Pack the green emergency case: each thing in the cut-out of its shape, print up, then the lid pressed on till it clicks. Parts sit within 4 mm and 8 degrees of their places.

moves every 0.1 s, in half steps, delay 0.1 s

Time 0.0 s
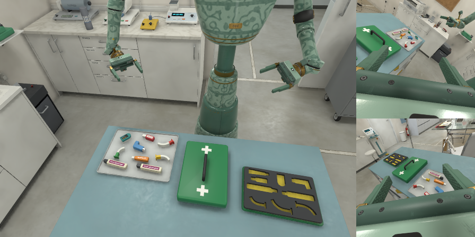C546 R440647468554523419417499445110e435569530 L599649452405522479473474593110e657609530

hold
R504492493
R512478481
R520460462500502500500
R528442446500504500500
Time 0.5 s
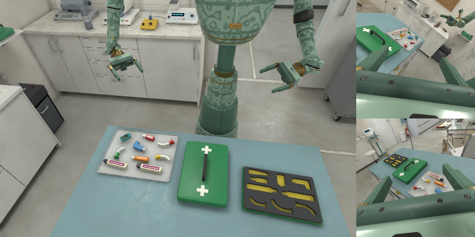C546 R441644465553523419417499445110e434567530 L598649452405522479473474593110e657609530

R535428432500504500500
R539418423500504500500
R542414418500504500500
R544414416500504500500
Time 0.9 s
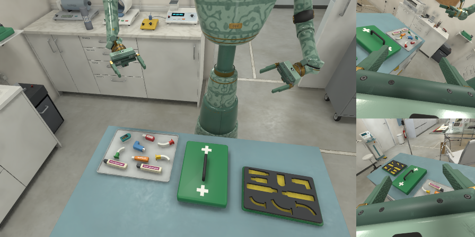C546 R448629450551523417415499448110e430554529 L598649452405522479473474593110e657609530

R544414416500506500500
R544416416500506498500
R545416413500504498500
R545418413500504500500
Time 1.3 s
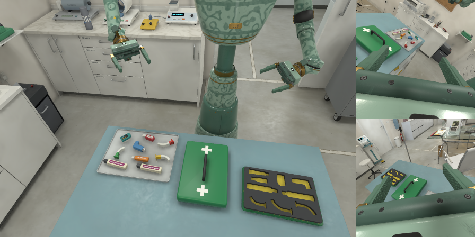C546 R458612432547523415413499451110e428546528 L598649452405522479473474593110e657609530

R545420413500506500500
R545420411500506500500
R544420409500506500500
R544422409500506500500
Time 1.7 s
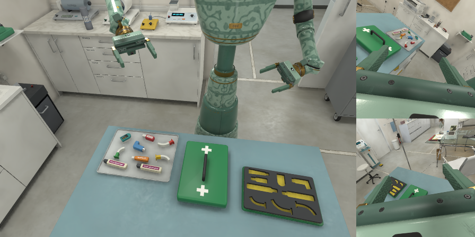C546 R467595413544523413411499454110e429547524 L598649452405522479473474593110e657609530

R544424409500506498500
R546424407500506498500
R544428409500506500500
R543432414500506500500
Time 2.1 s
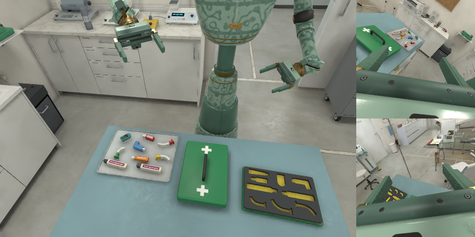C546 R477579394541522412409500458110e431550512 L598649452405522479473474593110e657609530

R535446432
R523462451502504500500
R513476470
R506486484500502500500
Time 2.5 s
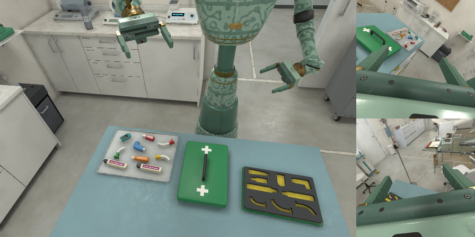C546 R483569381538523411408500461110e435545498 L599649451405522479473474593110e657609530

R502494493
R501498498
hold
hold
hold
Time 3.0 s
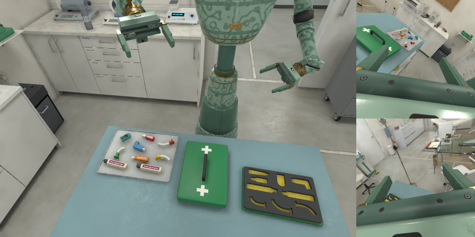C546 R484568379538523410408500461110e436545495 L599649452405522479473474593110e657609530

hold
L499502496497500497500
L499508486490500492500
L496514476484500485500e500500484
L496520466478502478500e503500477
L498524457471502472500e501500471
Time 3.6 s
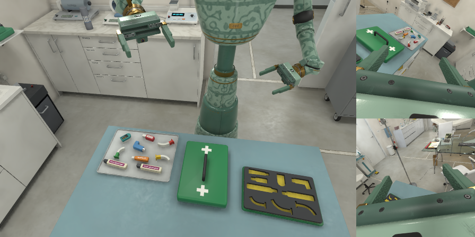C546 R484568379538523410408500461110e436545495 L598651449406525477472482594110e656609528

L499526445463504466500e498500467
L501528434455504459500e497500462
L504526423448506455500e498498455
L510520411440510447500e499496451
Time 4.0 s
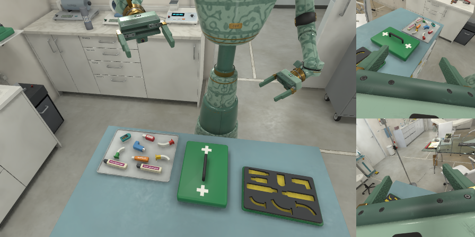C546 R484568379538523410408500461110e436545495 L598657437413540471474514596110e656609521

L517510397432512440500e497492445
L520496384423514434500e496490441
L523478373415518428500e498486439
L524458367409522421500e497484435
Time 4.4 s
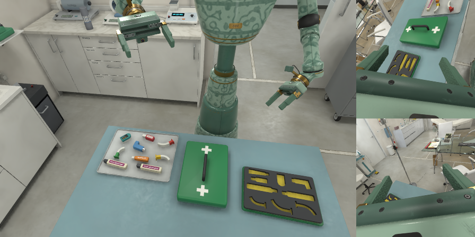C546 R484568379538523410408500461110e436545495 L600659416430554454499564577110e655608509

L522430361403526414500e496478431
L516402360396528410500e496474431
L505374367391530405500e496468431
L492350381386530400500e494466432
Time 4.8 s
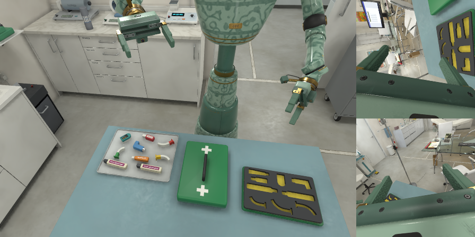C546 R484568379538523410408500461110e436545495 L604646387451548427555582516110e654603494

L474330399383532396500
L453320425380532395500
L437316451376532396500
L422326482375532398500
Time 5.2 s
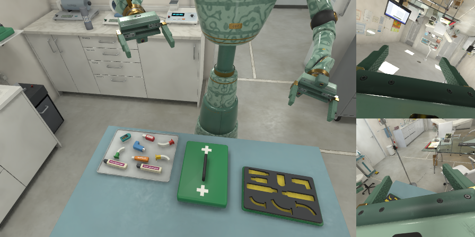C546 R484568379538523410408500461110e436545495 L599612366454511412589507455110e653594480

L412344509375532400500
L405368533376532404500
L407398551379534408500
L416430563383538413500
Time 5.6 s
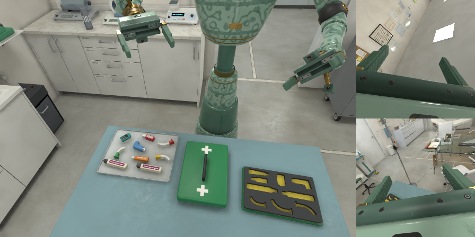C546 R484568379538523410408500461110e436545495 L581579366430478432548415478110e652583468

L432460568388540418500
L450486567396542424500
L469506561405542428500
L488520552414544434500
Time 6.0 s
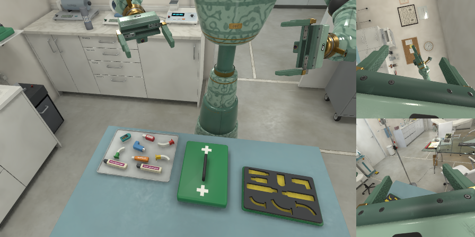C546 R484568379538523410408500461110e436545495 L566569379405489471495413550110e652570459

L506528544424544438500
L521530534433542444500e500446484
L532530523445538449500e499454488
L539528515454536453500e495458489
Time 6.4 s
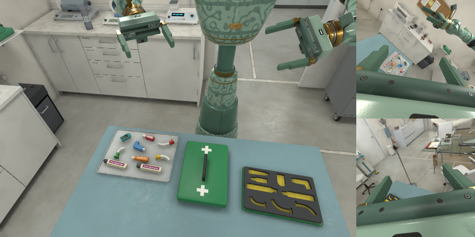C546 R484568379538523410408500461110e436545495 L566575388403525498488461591110e652558455

L542522511461532458500e498458490
L541516507471526466500e498464492
L536512504479522472500e497472497
L532508503484516477500
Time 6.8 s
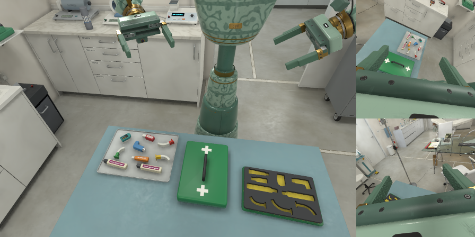C546 R484568379538523410408500461110e436545495 L575580390415553507503492600110e652550453

L521504503488512484500
L513502501494506491500
L504500501497502497500
hold
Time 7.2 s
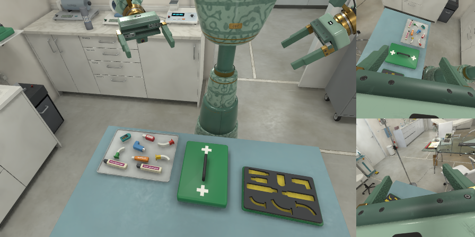C546 R484568379538523410408500461110e436545495 L580581390423563508511500599110e652547452

L500500502
hold
hold
B500497499
B501491498
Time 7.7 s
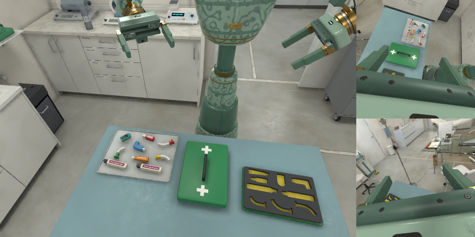C546 R484568379538523410408500461110e436545495 L580581391423563508511500599110e652546452

B502484498
B503478497
B503472495
B504466494
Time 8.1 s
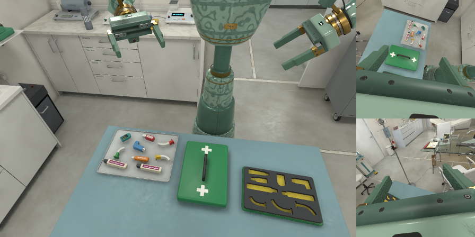C546 R475568379537523410407500462110e430545496 L571581390423563509512500599110e645547451

B505461493
B505456492
B505452492
B506449491
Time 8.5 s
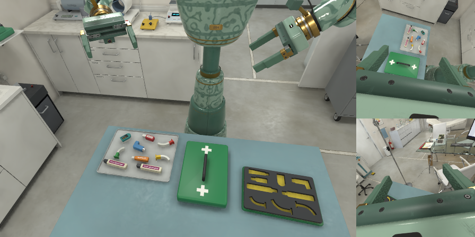C546 R455568380535523409407500464110e413545497 L551581388423563511514500599110e627547448

B506446491
B506444490
B506444490
B506444490
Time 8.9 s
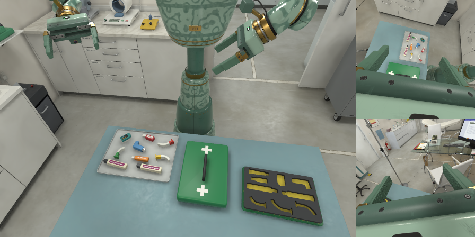C546 R427568382532523408406500467110e390545500 L523581387424563513517500599110e603547445

B506445491
B506446491
B506449491
B506452491
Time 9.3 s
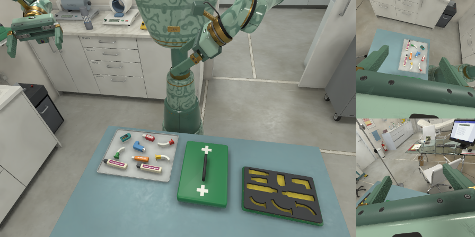C546 R400568384530523407405500469110e366545504 L496581387424564515520500598110e577547443

B505455492
B505460493
B504465494
B503471495
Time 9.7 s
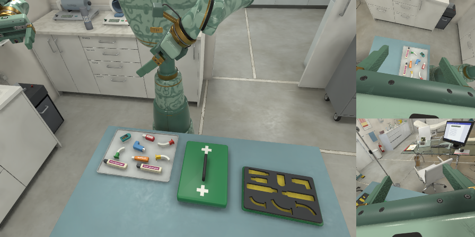C546 R378568387528523407404500471110e346545507 L474581387425564517522500598110e556547441

B503477496
B502483497
B501490499
hold
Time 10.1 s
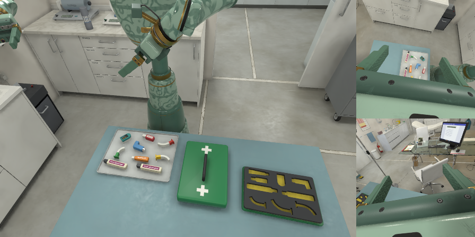C546 R367569388527523406404500472110e335545509 L464581388425564517523500597110e544546440

hold
hold
hold
hold
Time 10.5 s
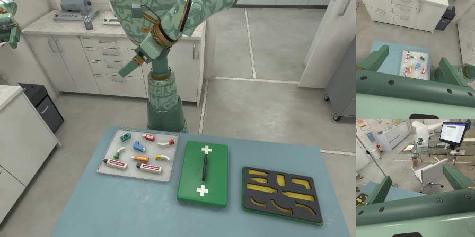C546 R368568388527523406404500472110e334545509 L465581388425563517523500597110e543546440

hold
R500502502 L500502502
R502508501e500520502 L502510501e500512500
R502518501e500536502 L502520501e500522500
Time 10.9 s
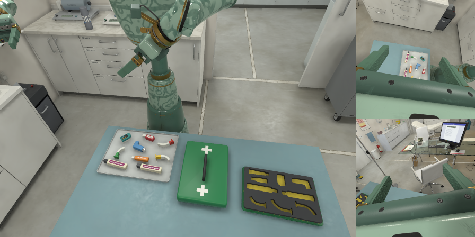C546 R367569388527523406404500472110e334545509 L464582388425564517523500597110e543547440

R500530500e500546502 L500530500e500532500
R500536500e502554501 L500536500e500540500
R500546500e502560501 L500544500e500546500
R500552502e502566501 L500552502e498548500
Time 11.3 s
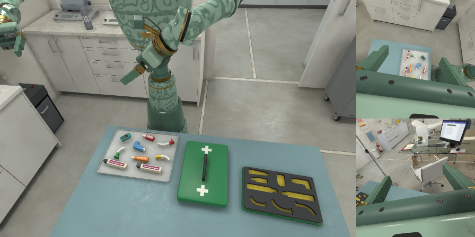C546 R368576388527523406404500472110e335555509 L464589388425564517523500597110e543553440

R500548502e502560501 L500550502e500546500
R500540500e502552501 L500540500e500542500
R500536500e502548500 L500536500e500540500
R500536502e500546500 L500536502e502538500
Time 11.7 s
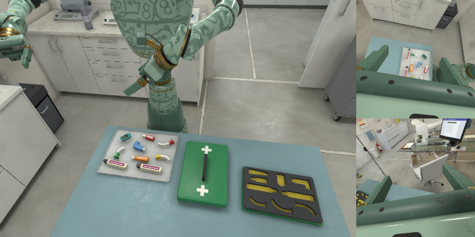C546 R368586388527523406404500472110e335567510 L464599388425563517523500597110e543563440

R500538502e500550500 L500540502e502542500
R500542502e502554500 L500542502e502546500
R502540500e502552500 L500540500e502544500
R500542500e502552500 L500542500e501544498
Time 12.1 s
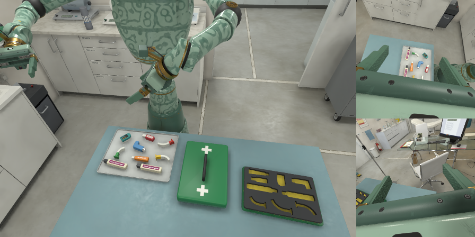C546 R368595388527523406404500472110e335578510 L464608388425563517523500597110e543572440

R500544500e502554500 L500544500e501546498
R500546502e502556501 L500546502e502546500
R500540502e502548500 L502538501e504540499
R500534502e500544500 L500534502e503538497
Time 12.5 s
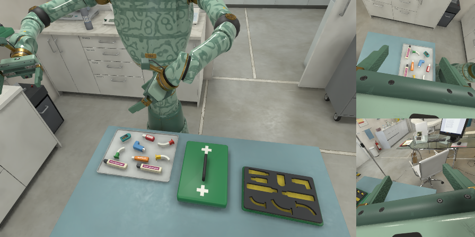C546 R368604388527523406404500472110e336589510 L464617388425564517523500597110e544581440

R500538500e500548500 L500538502e501542498
R500540500e502550500 L500540500e501542498
R500540500e502550500 L500540500e501542498
R500536502e500548500 L500538500e503540497
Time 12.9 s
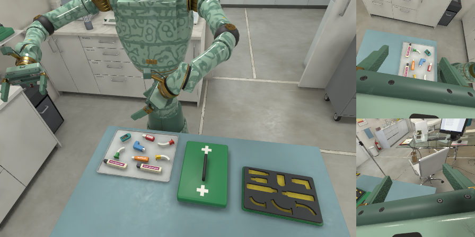C546 R368612388527523406404500472110e336599510 L464625388425564517523500597110e544590440

R500540502e500550500 L500540502e503542497
R500538500e500550500 L500538502e503542497
R502540500e501552498 L500540500e503544497
R502542501e502554500 L500540500e505544497
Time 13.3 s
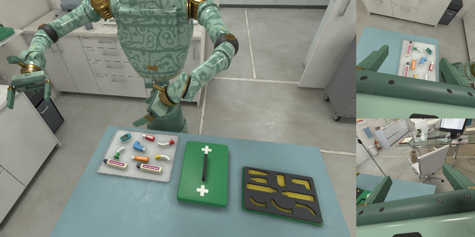C546 R368621388527523406404500472110e336609510 L464634388425564517523500597110e545599439

R500540502e502556500 L500542502e505544497
R500536502e502552500 L500536502e505542497
R500530502e501548498 L500528502e505538497
R500520500e501542498 L500520502e505530497
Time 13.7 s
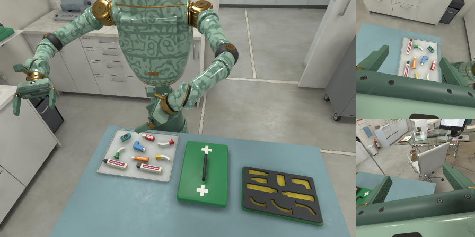C546 R368629388527523406404500472110e336621510 L464642388425563517523500597110e546608438

R500510500e501530498 L500510502e503518497
R500502502e502514500
Re502504500
hold
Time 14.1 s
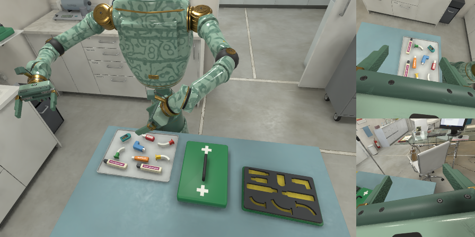C546 R368631388527523406404500472110e337627510 L464644388425563517523500597110e547612438

hold
R500500500
R500502500 L500502500
R500508502e502516500 L500508500e500510498
